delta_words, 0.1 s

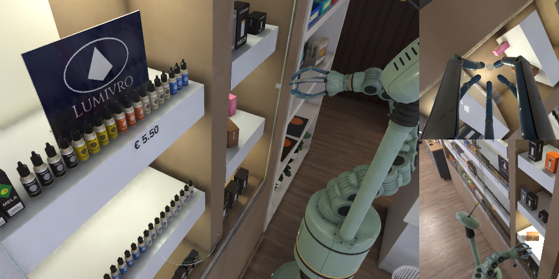R 351 606 1111, -79 33 51, -55 -3 -83, 41, tips 0 -27 192, 26 -8 192, 16 22 192, -16 22 192, -26 -8 192. Camera 2046, 0 63 78, 100 0 0

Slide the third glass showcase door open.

R down 13 tipaway 0 open 1t500500500i500500500m500500500r500500500l500500500
